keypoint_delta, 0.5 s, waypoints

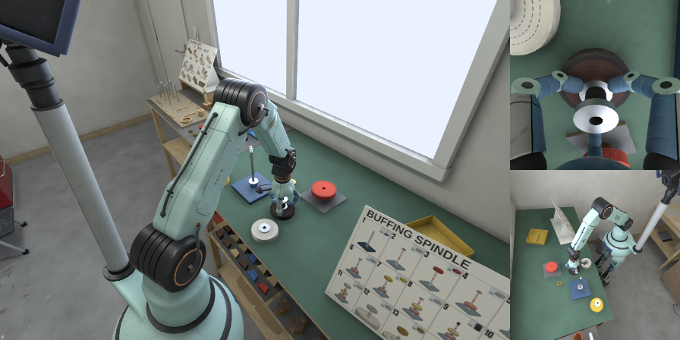R 60 804 789, 0 100 0, 28 0 96, 35, tips 0 -25 132, 23 13 132, -23 13 131. Base. Camera 824, -4 61 79, 100 6 0

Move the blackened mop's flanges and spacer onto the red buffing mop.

R530460511503500515495500486t500504498i493496497m506497497 B500500500
